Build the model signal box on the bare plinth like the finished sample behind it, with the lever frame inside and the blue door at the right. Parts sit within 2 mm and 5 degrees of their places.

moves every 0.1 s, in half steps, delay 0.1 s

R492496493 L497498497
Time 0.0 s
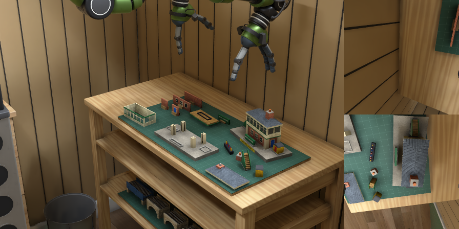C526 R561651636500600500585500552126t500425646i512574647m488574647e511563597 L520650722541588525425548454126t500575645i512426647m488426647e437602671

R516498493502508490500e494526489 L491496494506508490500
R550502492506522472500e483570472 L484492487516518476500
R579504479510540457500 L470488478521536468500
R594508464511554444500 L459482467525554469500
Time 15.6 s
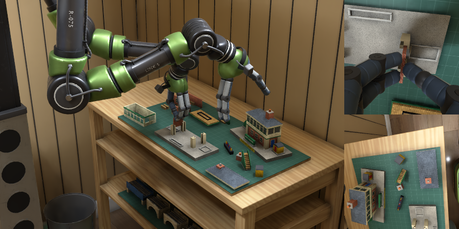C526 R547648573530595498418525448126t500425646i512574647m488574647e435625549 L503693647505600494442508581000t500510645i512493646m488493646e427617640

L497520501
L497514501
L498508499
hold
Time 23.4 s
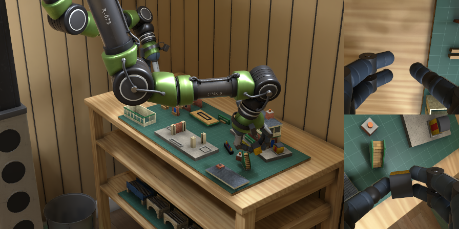C526 R557689587528589536588461529018t500482645i512517647m488517646e472624556 L479691723500600500552500415018t500518645i512483647m488483647e415616675

R468492528471410486500
R466492527469410490500
R468492528470412495500
R469492529468412498500
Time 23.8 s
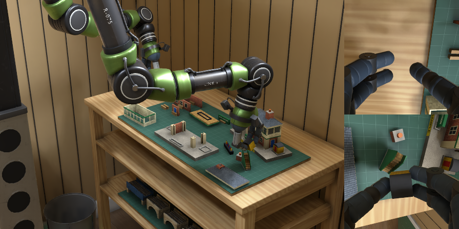C526 R552688592516593533560464572018t500482645i512517647m488517646e471624559 L479691723500600500552500415018t500518645i512483647m488483647e414616675

R471494530469412503500
R471496531469412509500
R471498530468412515500
R471498530469412520500
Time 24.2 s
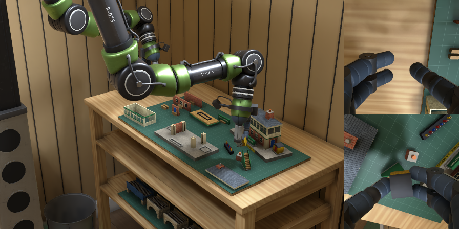C526 R547687596501598521519480596018t500482645i512517647m488517646e473623564 L479691723500600500552500415018t500518645i512483647m488483647e414616675

R471498530472412523500
R469498529473412526500
R469500529478412524500
R469502529481410521500
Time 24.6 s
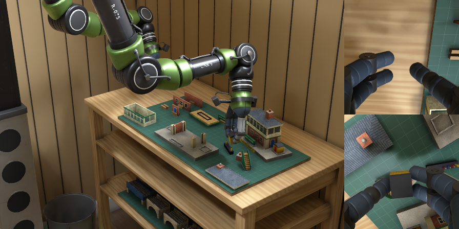C526 R543687601483599501473494596018t500482645i512517647m488517646e476621570 L479691723500600500552500415018t500518645i512483647m488483647e414616675

R468502528489408513500
R466502527493406508500
R464504527497406503500
R464504527500406500500
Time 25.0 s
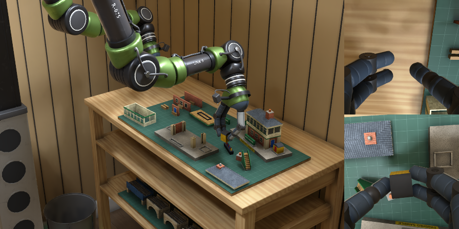C526 R538688605479597484430497571018t500482645i512517647m488517646e470623570 L479691723500600500552500415018t500518645i512483647m488483647e414616675

R465506529500406500500
R465506529500406500500
R465506529500404500500
R464508527503404499500
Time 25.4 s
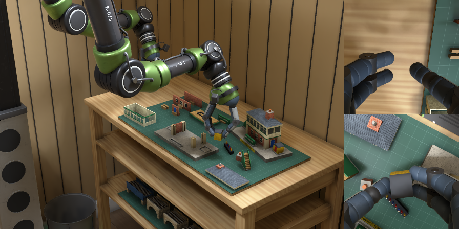C526 R533689610490596475404496527018t500482645i512517647m488517646e462625565 L479691723500600500552500415018t500518645i512483647m488483647e414616675

R464508527503406499500
R465510525503406499500
R465512525500406500500
R467522524500414500500
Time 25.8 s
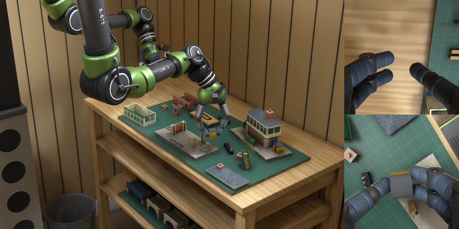C526 R527690615503596474403496475018t500482645i512517647m488517646e454627557 L479691723500600500552500415018t500518645i512483647m488483647e414616675

R476548518500436500500
R486562509503460499500
R492554503
R496530500502492501500
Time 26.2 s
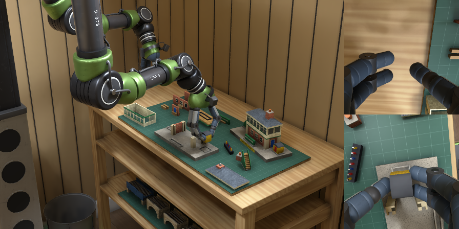C526 R524698618512596476417496444018t500482645i512517647m488517646e451627554 L479691723500600500552500415018t500518645i512483647m488483647e415616675

R498512499
hold
hold
hold
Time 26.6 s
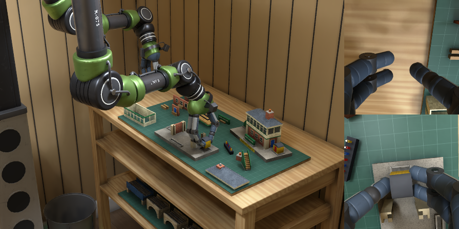C526 R524700618512597477418496443018t500482645i512517647m488517646e451627554 L479691723500600500552500415018t500518645i512483647m488483647e414616675

hold
hold
R501498498
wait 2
R500502496498500499500
R500504496496500500500
R500508496
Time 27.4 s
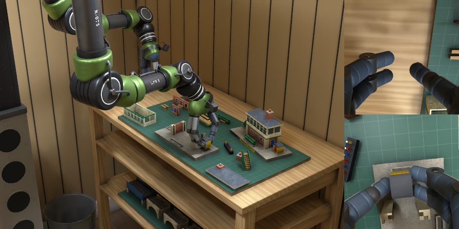C526 R524701617512596476418496443018t500482645i512517647m488517646e451627554 L479691723500600500552500415018t500518645i512483647m488483647e414616675

R500510496
R497510497498500499500
R499510497
R498510499
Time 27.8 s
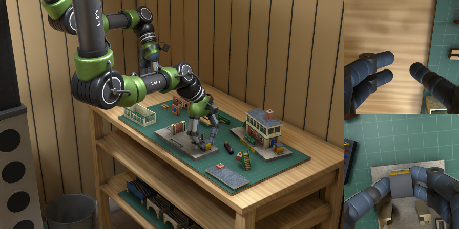C526 R524702617512596475418495443018t500482645i512517647m488517646e452627555 L479691723500600500552500415018t500518645i512483647m488483647e414616675

R499508497
hold
R499502497
hold
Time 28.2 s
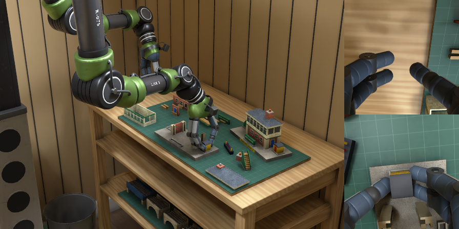C526 R524703617512596474418495443018t500481645i512517647m488517646e452627555 L479691723500600500552500415018t500518645i512483647m488483647e414616675

Rt500505499i500494498
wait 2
Rt500502499i500497499m500498499
R499498497t500500499i500500501m500500501
Rt500499500i500502500m500502500
R499494497t500497500i500503500m500503500
R499482497t500496500i500504499m500504499
R499468497t500495500i500506500m500505500
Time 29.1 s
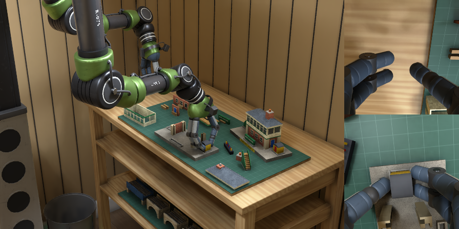C526 R524702617512596474418495443024t500478645i512520647m488520646e452627554 L479691723500600500552500415018t500518645i512483647m488483647e415616675

R498448499
R500438500i500503500
R498448499
Rm500501500
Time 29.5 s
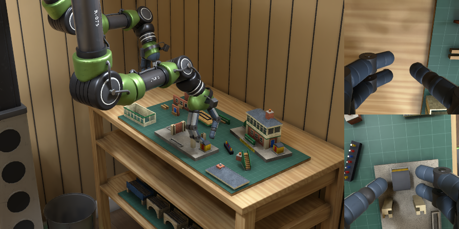C526 R524694617512596475418495443031t500475645i512524647m488523646e451627553 L479691723500600500552500415018t500518645i512483647m488483647e414616675

hold
hold
hold
hold
R491488529503500503500t500504500i500495500m500495500
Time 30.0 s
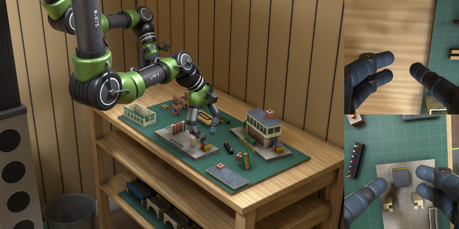C526 R524693617512596474418495443032t500475645i512524647m488524646e451627553 L479691723500600500552500415018t500518645i512483647m488483647e414616675

R480478563507500505500
R468474597508500507500i500495500
R460478620510500508500t500504500i500495500m500496500
R455484633511500511500i500497500
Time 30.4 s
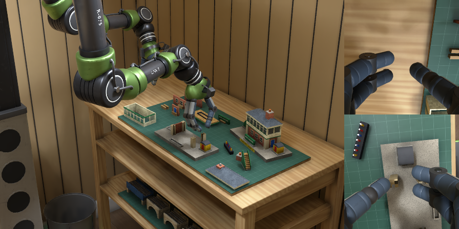C526 R520690630509597478418495443022t500479645i512519647m488519646e454626559 L479691723500600500552500415018t500518645i512483647m488483647e414616675

R452488638513500511500t500501500i500499500m500499500
R452494638513502511500t500503499i500496499m500496499
R452500638515502510500t500500501i500499500m500499500
R452506638515500510500t500503499i500497499m500497499
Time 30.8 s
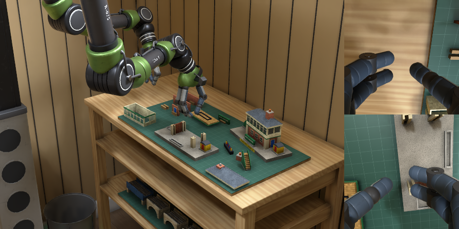C526 R513689652503599484418494443016t500482645i512515646m488516646e460624573 L479691723500600500552500415018t500518645i512483647m488483647e414616675

R454512639515500510500t500500501i500501501m500501501
R455518637513500511500
R457522633513500511500
R460524620512500509500
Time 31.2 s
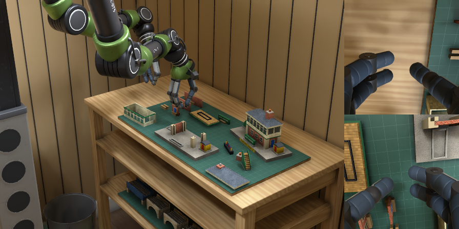C526 R506692674498600491419493442017t500482646i512516647m488517647e464618589 L479691723500600500552500415018t500518645i512483647m488483647e414616675

R463524599512500509500
R475518565
hold
hold
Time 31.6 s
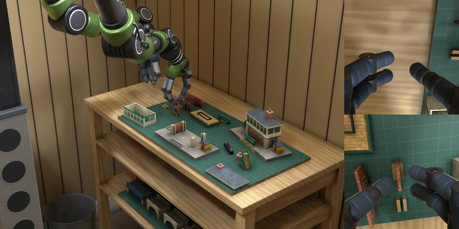C526 R502695688494600495419493442018t500482646i512517647m488517647e465611601 L479692724500600500552500415018t500518645i512483647m488483647e414616675

hold
hold
hold
R500508500501502498500
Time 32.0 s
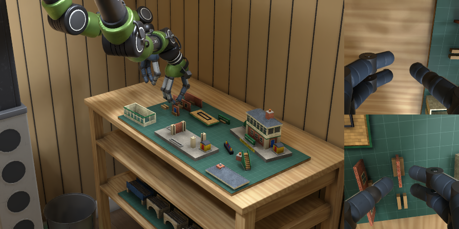C526 R502696688494600496419493442018t500482646i512517647m488517647e466611602 L479691723500600500552500415018t500518645i512483647m488483647e414616675

R500520500
R500528500
R501528498
R500524496
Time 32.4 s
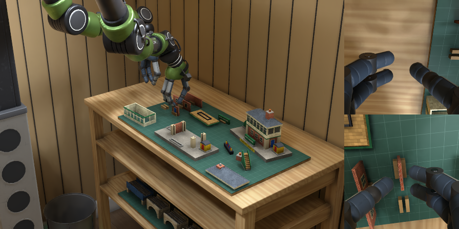C526 R502699689495600496418493443018t500482646i512517647m488517647e466609604 L479691724500600500552500415018t500518645i512483647m488483647e414616675

R500516496
hold
hold
hold
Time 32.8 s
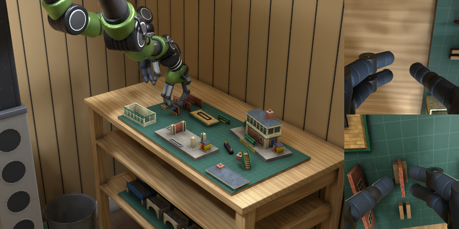C526 R502702688495600496418493443018t500482646i512517647m488517647e466608605 L479691724500600500552500415018t500518645i512483647m488483647e414616675

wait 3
R500498496
hold
hold
Rt500505500i500495500m500495500
Ri500494500m500494500
Rt500505500i500494500m500494500
Rt500505500i500493500m500494500
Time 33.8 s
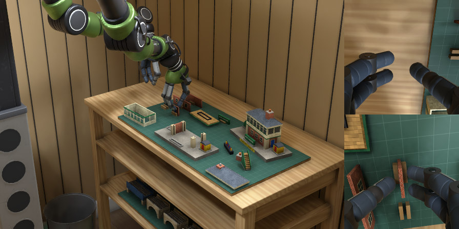C526 R502702688495600496418493443009t500486646i512512647m488513647e466609605 L479691724500600500552500415018t500518645i512483647m488483647e414616675

Rt500505500i500494500m500494500
Rt500505500i500494500m500494500
R500494496500502500500t500502499i500498499m500498499
R501476492500504500500t500505498i500496498m500496498
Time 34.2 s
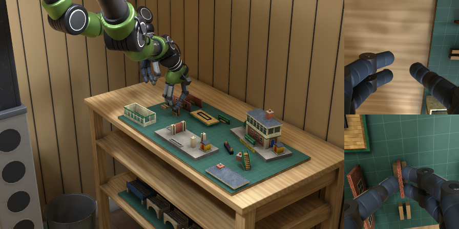C526 R502702688495600496418493443001t500490646i512507648m488508648e466609605 L479691724500600500552500415018t500518645i512483647m488483647e414616675

R502454484500510500500t500507496i500494497m500495497
R510440457500528500500i500494497
R518436426500548500500t500507497i500493497m500494498
R527438399500566500500
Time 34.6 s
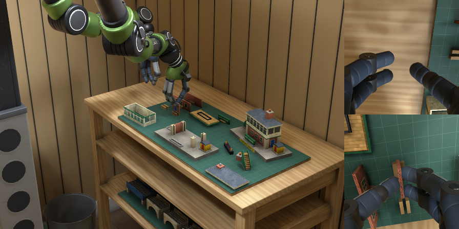C526 R503695685494600496414493450000t500490645i512507647m488508647e465614597 L479692724500600500552500415018t500518645i512483647m488483647e414616675

R531442383500578500500
R533446378500584500500
R534452374500586500500
R534466374500588500500
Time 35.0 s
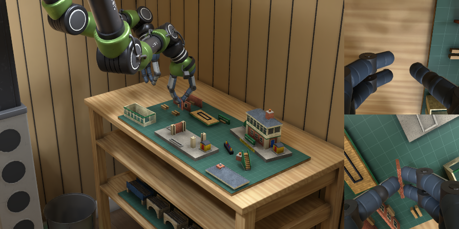C526 R507686668493600500401493489000t500490645i512507647m488507647e462620584 L479691723500600500552500415018t500518645i512483647m488483647e414616675

R534480374498588499500
R532494373497588501500
R532502373497588501500
R534508374498586499500
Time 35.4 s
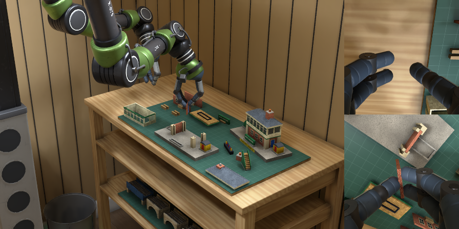C526 R513683648494600503407493535000t500490645i512507647m488507647e461623574 L479691723500600500552500415018t500518645i512483647m488483647e414616675

R533512378498584499500
R528520389498576499500
R524524406498564499500
R516520437498542499500
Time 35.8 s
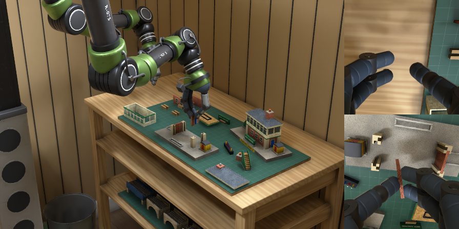C526 R518686630495600505431493572000t500490645i512507647m488507647e460625567 L479691723500600500552500415018t500518645i512483647m488483647e414616675

hold
hold
hold
hold
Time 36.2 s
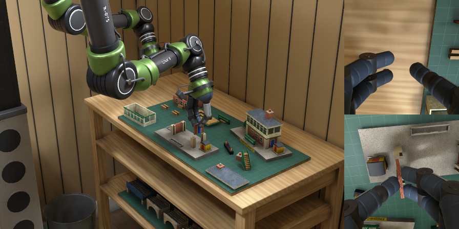C526 R519688624496600505442493581000t500490645i512507647m488507647e460625566 L479691723500600500552500415018t500518645i512483647m488483647e414616675

hold
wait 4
R498502499504504501500
R498506499505506504500
R498508499505506504500
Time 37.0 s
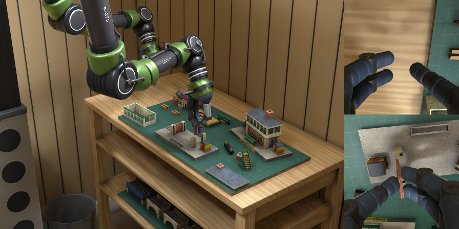C526 R519688624496600506443492582000t500490645i512507647m488507647e460625566 L479691723500600500552500415018t500518645i512483647m488483647e414616675

R498510499
R498510499
R499512497
R499512497
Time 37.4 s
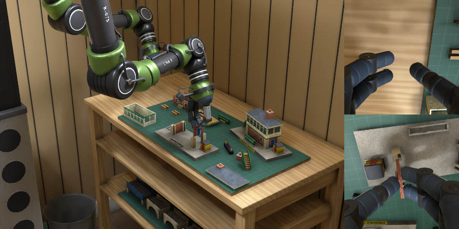C526 R519690624494600508444491582000t500490645i512507647m488507647e460625566 L479691723500600500552500415018t500518645i512483647m488483647e414616675

R499512497
hold
hold
hold
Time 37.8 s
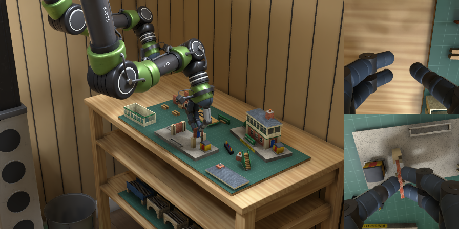C526 R519691624494600508444491582000t500490645i512507647m488507647e460625566 L479691723500600500552500415018t500518645i512483647m488483647e414616675

hold
R499506497
R499514497
R499520497
R498522499
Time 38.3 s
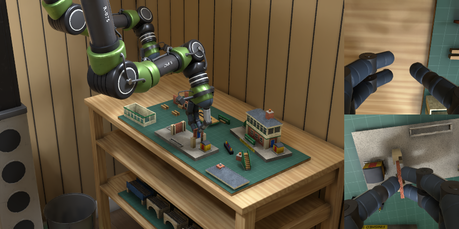C526 R519693624494600508444491582000t500490645i512507647m488507647e460625566 L479691723500600500552500415018t500518645i512483647m488483647e414616675

R498520499
R498514499
R501508498i500494498m500493497
R499504497
